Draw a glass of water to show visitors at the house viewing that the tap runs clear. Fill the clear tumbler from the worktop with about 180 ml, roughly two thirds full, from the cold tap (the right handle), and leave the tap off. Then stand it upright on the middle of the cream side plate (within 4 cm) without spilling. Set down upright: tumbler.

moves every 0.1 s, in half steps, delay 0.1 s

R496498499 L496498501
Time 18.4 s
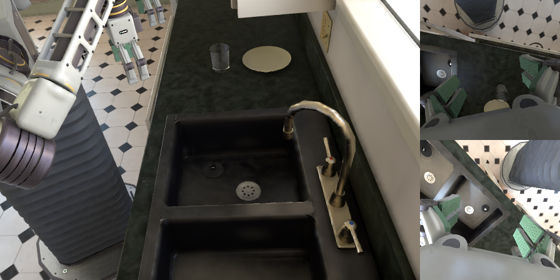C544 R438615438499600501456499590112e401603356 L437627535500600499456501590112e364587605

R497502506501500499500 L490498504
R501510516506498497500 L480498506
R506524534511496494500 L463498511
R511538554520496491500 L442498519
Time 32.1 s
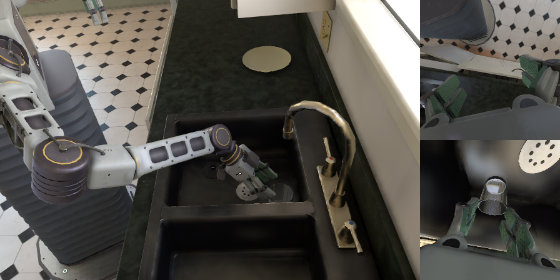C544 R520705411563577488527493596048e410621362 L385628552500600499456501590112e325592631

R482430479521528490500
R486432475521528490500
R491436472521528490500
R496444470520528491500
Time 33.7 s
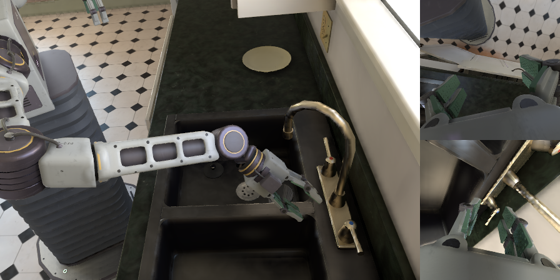C544 R538670365571566475570434526048e400607355 L385628552500600499456501590112e325592631

R559502432517526489500
R559516446510516493500
R558524456503506497500e558550549
R551530466
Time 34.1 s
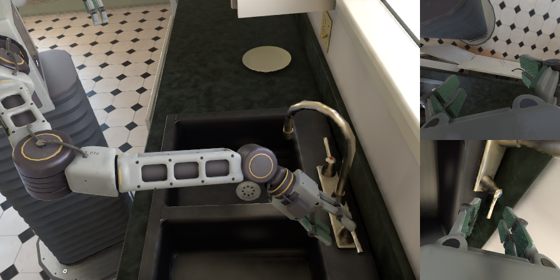C544 R551672350571565472569428508048e409616361 L385628552500600499456501590112e324592631

R545530477
R534528486499500499500
R523518491
R511508497
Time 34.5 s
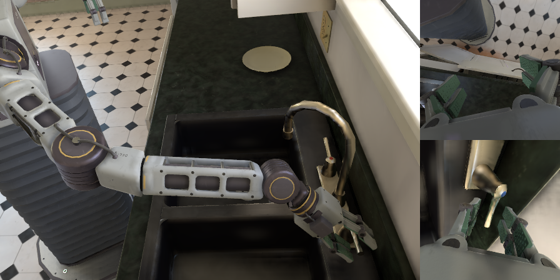C544 R561679345571565472569428507048e420625372 L385628552500600499456501590112e324591631

hold
R497496503
R496496501
hold
hold
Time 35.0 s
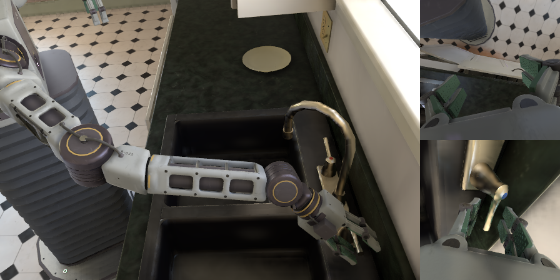C544 R562680344571564471569428507048e422626375 L385628552500600499456501590112e324591631

hold
R494496503
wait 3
R497494503500500500482
R499494504500500500460
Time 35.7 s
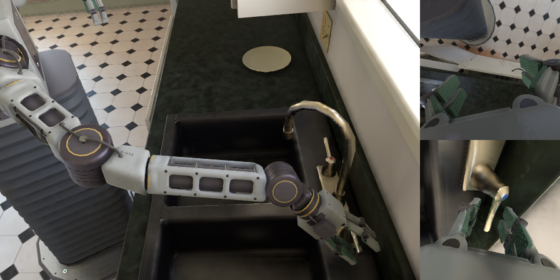C544 R562681345571564471569428508048e422626375 L385628552500600499456501590112e324591631

R497494503500500500460
R496494501500500500460
hold
hold
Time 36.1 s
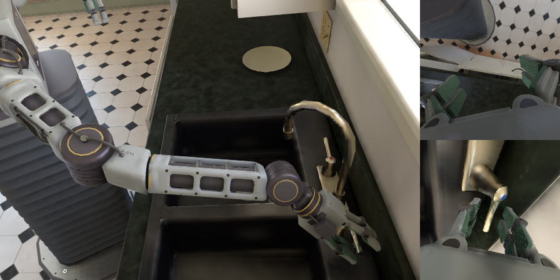C544 R562680345571565471569428508048e422626375 L385628552500600499456501590112e324591631

R496496501499500499460
R496496501499500499475
R499492501
R497492503501502499500
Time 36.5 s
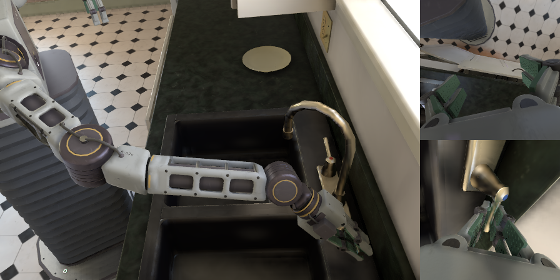C544 R562681345571564471569428508012e422626375 L385628552500600499456501590112e324591631

R493492501503506497500
R490492501506512497500
R486492503508516497500
R483492503511520494500
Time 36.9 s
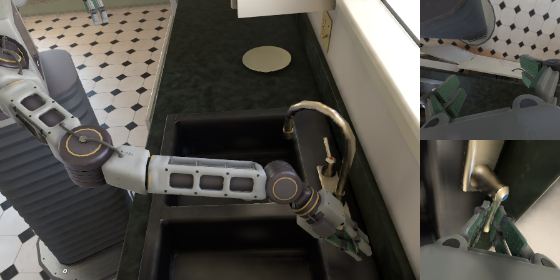C544 R561681345570564468569427505012e422626375 L385628552500600499456501590112e324591631

R480492506516522493500
R479492507517522494500
R480492509517522494500
R482492507516522493500
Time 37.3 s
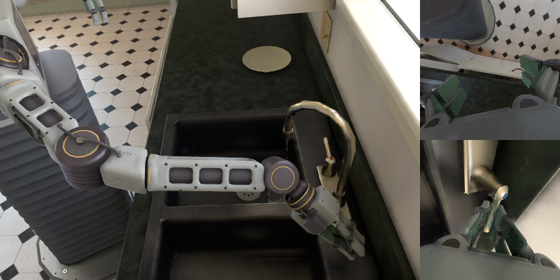C544 R559681345567563460565425490012e420626373 L385628552500600499456501590112e324591631

R483492509516520493500
R484494507516516493500
R489494506513512493500
R492494506511508494500
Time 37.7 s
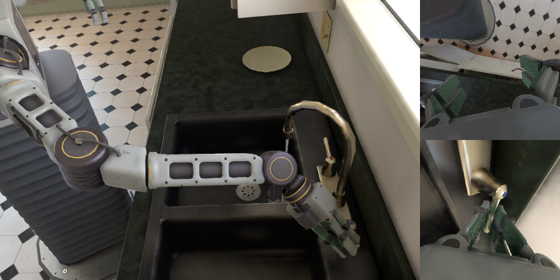C544 R556681347562564454560424475012e420626373 L385628552500600499456501590112e324591631

R493494504510504496500
hold
hold
hold
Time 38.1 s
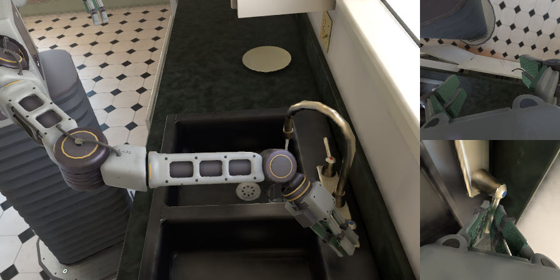C544 R555681347561564453559424472012e420626373 L385628552500600499456501590112e324591631

hold
hold
hold
hold
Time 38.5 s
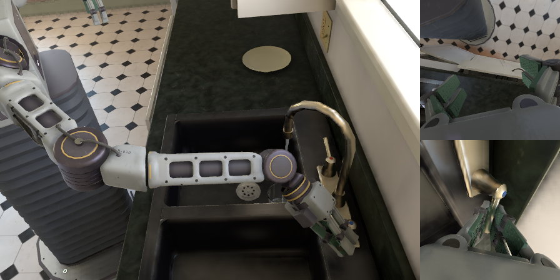C544 R555681347561564453558424472012e420626373 L385628552500600499456501590112e324591631

hold
hold
hold
hold
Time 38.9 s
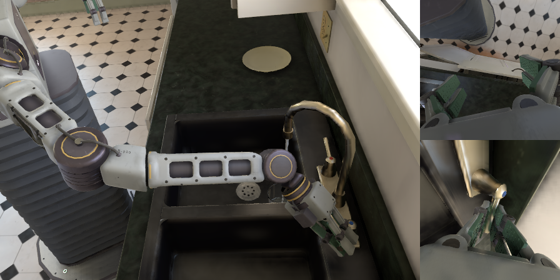C544 R555681347561564453558424472012e420626373 L385628552500600499456501590112e324591631

hold
hold
hold
hold
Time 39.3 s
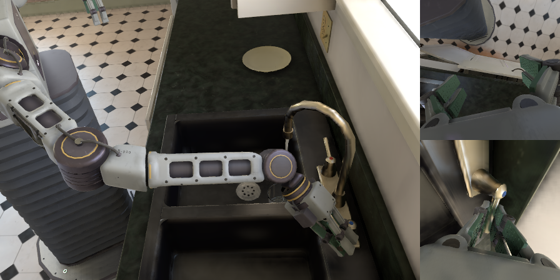C544 R555681347561564453558424472012e420626373 L385628552500600499456501590112e324591631

hold
hold
hold
hold
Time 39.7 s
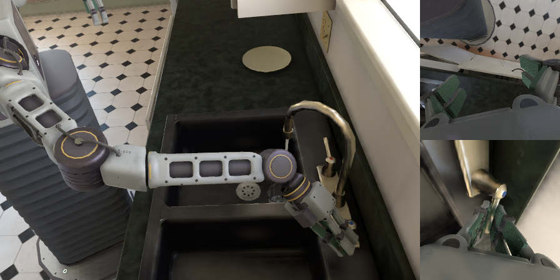C544 R555681347561564453558424472012e420626373 L385628552500600499456501590112e324591631

hold
hold
hold
hold
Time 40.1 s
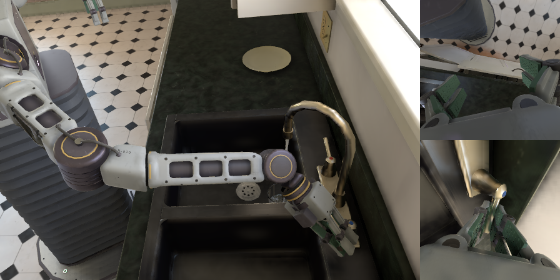C544 R555681347561564453558424472012e420626373 L385628552500600499456501590112e324591631

hold
hold
hold
hold
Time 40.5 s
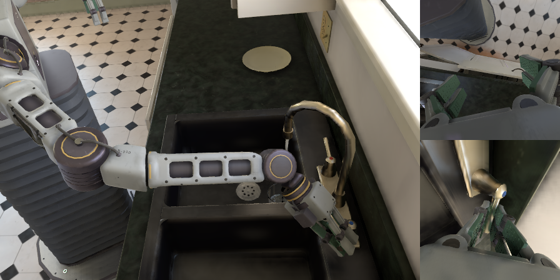C544 R555681347561564453558424472012e420626373 L385628552500600499456501590112e324591631

hold
hold
hold
hold
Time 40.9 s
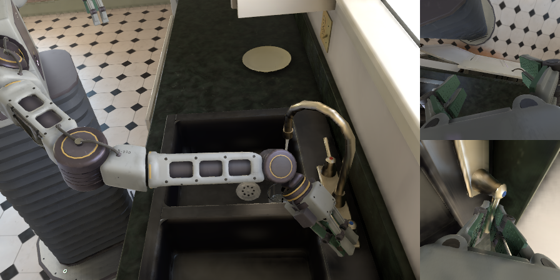C544 R555681347561564453558424472012e420626373 L385628552500600499456501590112e324591631

hold
hold
hold
hold
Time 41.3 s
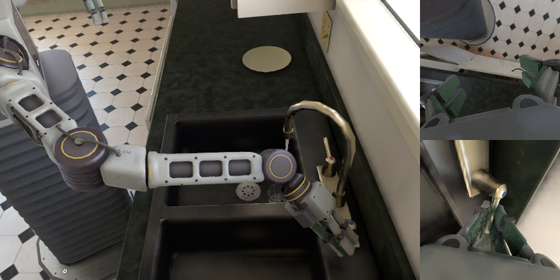C544 R555681347561564453558424472012e420626373 L385628552500600499456501590112e324591631

hold
hold
hold
hold
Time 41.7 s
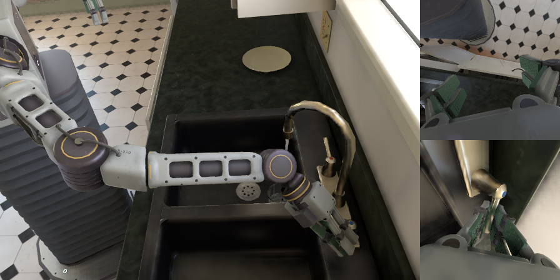C544 R555681347561564453558424472012e420626373 L385628552500600499456501590112e324591631

hold
hold
hold
hold
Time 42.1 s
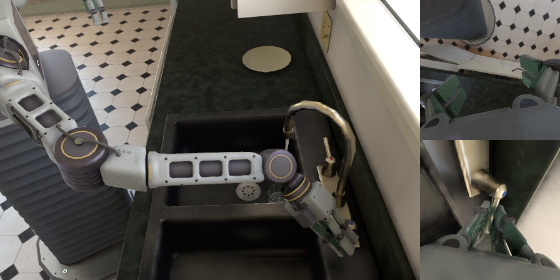C544 R555681347561564454558424472012e420626373 L385628552500600499456501590112e324591631

R499494501503496497500
R501494499501492499500
R506494497499486501500
R508494494494482503500
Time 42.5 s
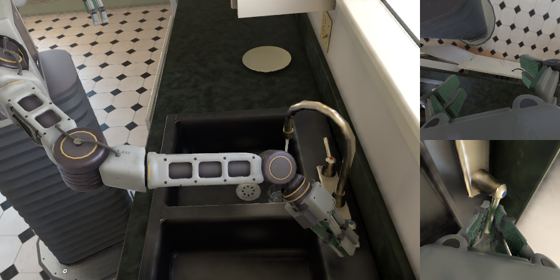C544 R556681347563564456560424474012e419626372 L385628552500600499456501590112e324591631

R511494494493480504500
R514494494489480506500
R514494494484480507500
R516494496483480506500
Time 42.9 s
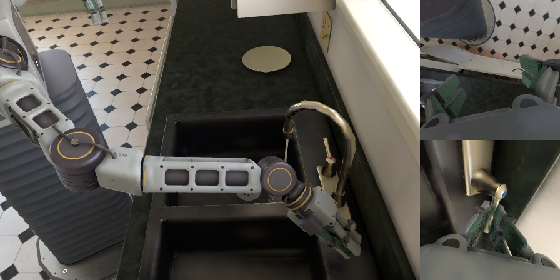C544 R558681346568565465565425487012e420625372 L385628552500600499456501590112e324591631

R516494499484480504500
R514494500486482503500
R511492500489484503500
R510492501490486501500
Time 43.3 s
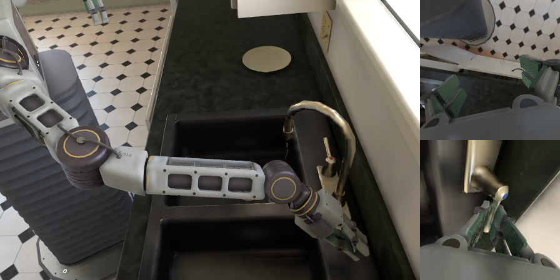C544 R561681345570565470568427502012e421626374 L385628552500600499456501590112e324592631

R506492503492490500500
R503492503
R503492503494494500500
hold
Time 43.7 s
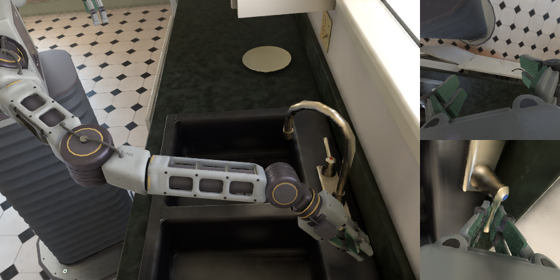C544 R562681345571565473569428508012e423627376 L385628552500600499456501590112e324592631

hold
R503492503494496500536
hold
hold
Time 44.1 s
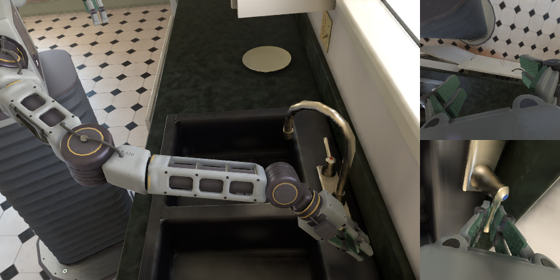C544 R562681345571565473569428508013e423627376 L385628552500600499456501590112e324591631

hold
R494494500497498500500
hold
hold
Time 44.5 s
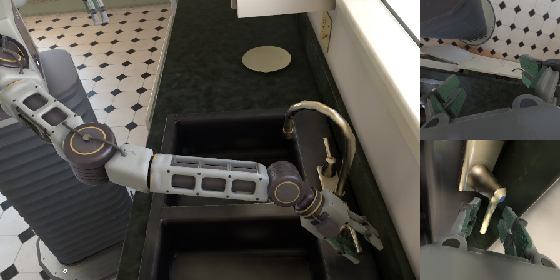C544 R563680345572564473569428511048e423627376 L385628552500600499456501590112e324591631

hold
R496496501
hold
hold
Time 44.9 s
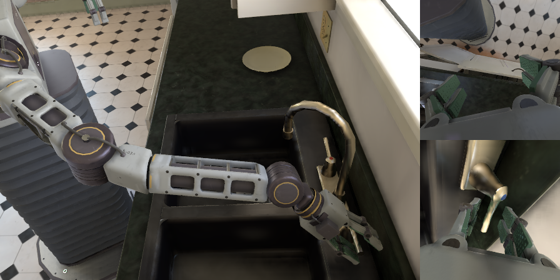C544 R563680345572564473569428512048e423627376 L385628552500600499456501590112e324591631

R487486504
R475478509
R462468513
R453460518
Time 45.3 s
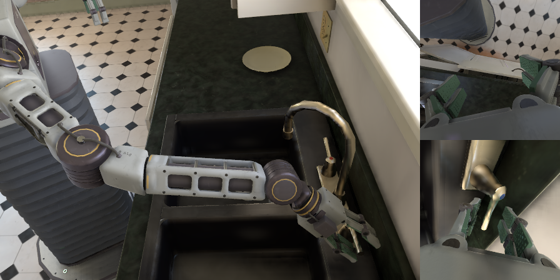C544 R561679346572564473569428512048e420625373 L385628552500600499456501590112e324591631

R446460528499498501500
R442468538494492503500
R438474545492488503500
R434484558487482504500
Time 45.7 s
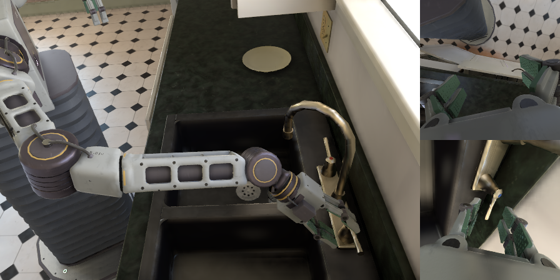C544 R549671353572564473569429517048e406613359 L385628552500600499456501590112e324592631

R431496569480476506500
R429502577476472507500
R431506578477470509540
R431508581479472507540
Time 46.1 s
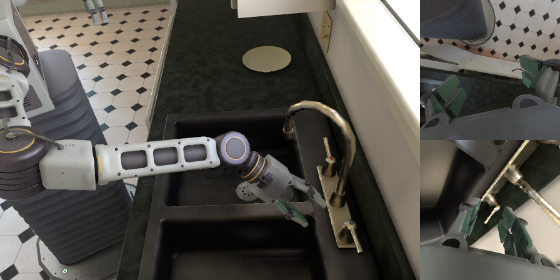C544 R534671368574563476567437539048e398604354 L385628552500600499456501590112e325592631

R431508581477472506540
R435512579477472509540
R441516577477472509537e494500497
R449522571477472506500e499508499
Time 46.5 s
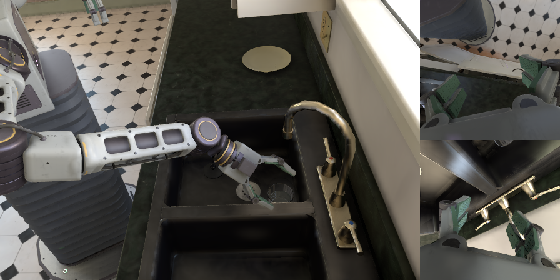C544 R520674386575564481559449563104e394600352 L385628552500600499456501590112e325592631

R459528567477472506500
R469534559477472509500
R477536554479472507500
R486538545477472506500
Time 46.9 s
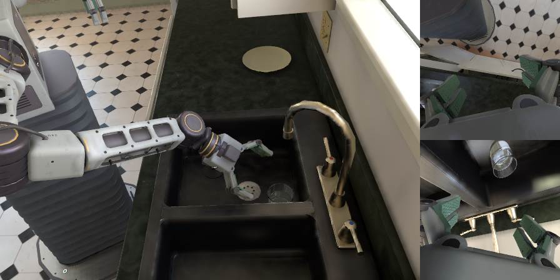C544 R513682400574565486546465582112e396603353 L385628552500600499456501590112e325592631

R492542540477472506500
R499544533477472506500
R503548531477472506500
R509554528477474506500
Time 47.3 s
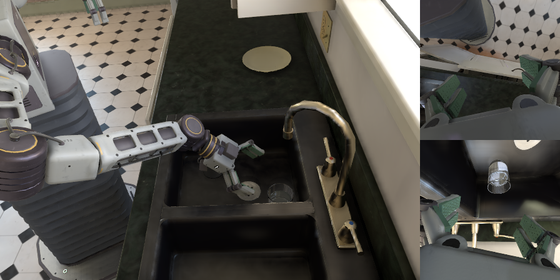C544 R512692408574567490528483595112e401610356 L385628552500600499456501590112e325592631

R514556525479474507500
R514560520483478506500
R510560513489486503500
R507548507
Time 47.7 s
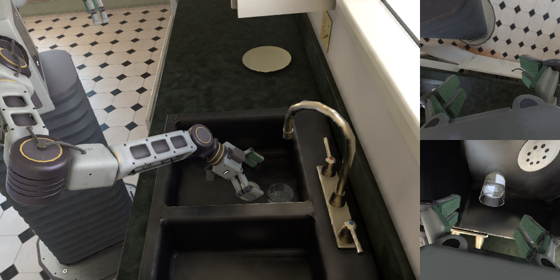C544 R516704413572569493512497599112e406618359 L385628552500600499456501590112e325592631

R503528503
R499512501500500500500
hold
hold
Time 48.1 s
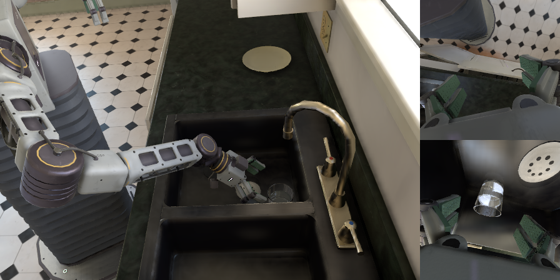C544 R517713414572570493509500600112e408623361 L385628552500600499456501590112e325592631

hold
hold
hold
R500496500
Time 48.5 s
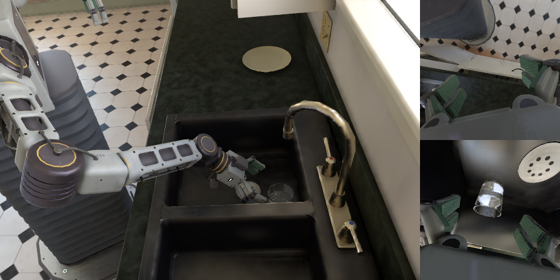C544 R517713414572570493509500600112e408623361 L385628552500600499456501590112e325592631

R501494499
hold
R497496500
hold
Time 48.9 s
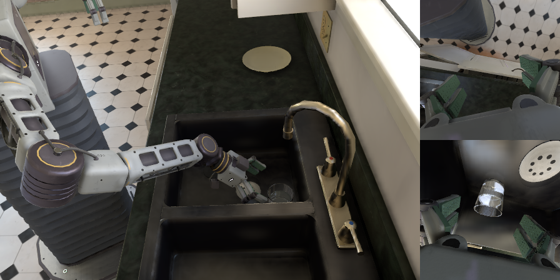C544 R518712413571570493509500600112e408623361 L385628552500600499456501590112e325592631

hold
R503502500
R510512499
R521528499
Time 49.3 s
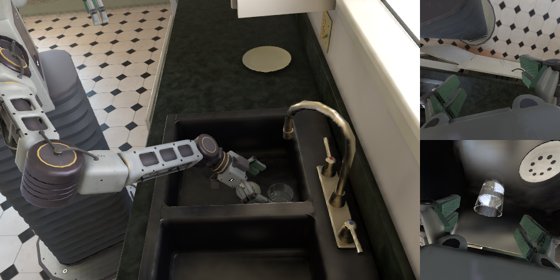C544 R518714413572570493509500600112e409624362 L385628552500600499456501590112e325592631

R531542497
R540550497e528540537
R542552497e527544541
R537542497
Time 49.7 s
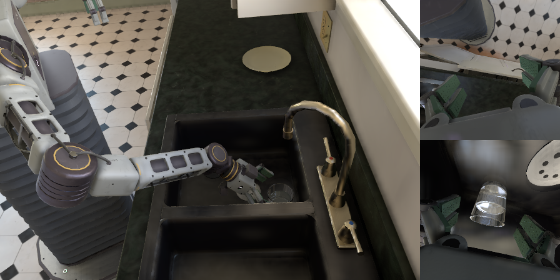C544 R525723412571570493509500600112e412631367 L385628552500600499456501590112e325592631

R525534497
R521518499
R514510500
R506502500
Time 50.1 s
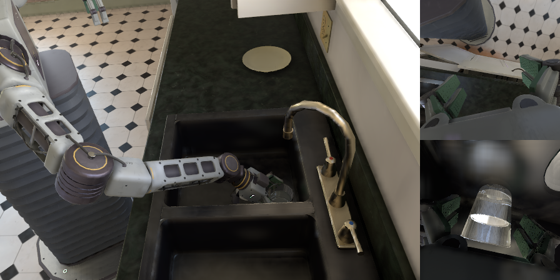C544 R533731412572570494509500600112e416638374 L385628552500600499456501590112e325591631

hold
hold
R496496501500500500460
R497496500500500500460
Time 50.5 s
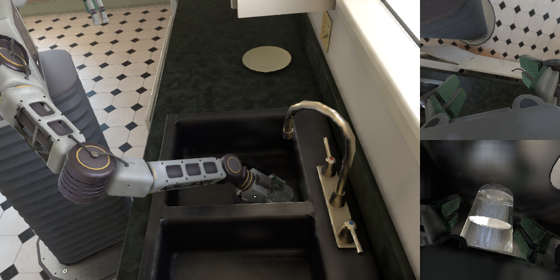C544 R534732412572570493509500600112e416639374 L385628552500600499456501590112e325591631

R497496500500500500460
R497496500499500499460
R497496500499500499460
R497496500500500500490
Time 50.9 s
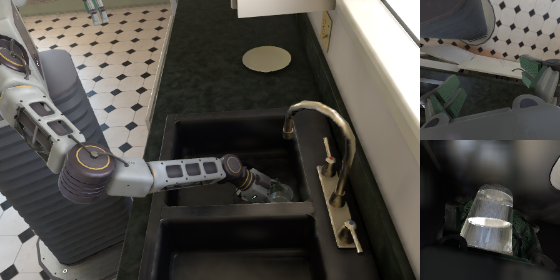C544 R533732412572569493509500600075e416639374 L385628552500600499456501590112e325591631

R497494500500500500490
R497488500501500499490
R497476500
R499458501
